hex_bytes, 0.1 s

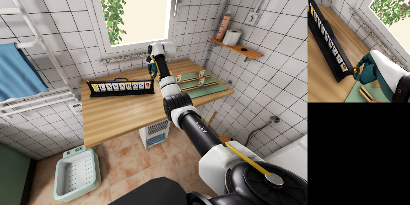R 1 441 682, 0 100 0, -59 0 81, 11, tips 14 28 124, 16 63 126, 7 45 69, -10 41 62, -22 41 56. Base. Camera 570, 1 72 70, 100 -2 0

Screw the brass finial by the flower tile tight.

800800800800800800D678047E68017FD81F801800800800800800800800800800800800800
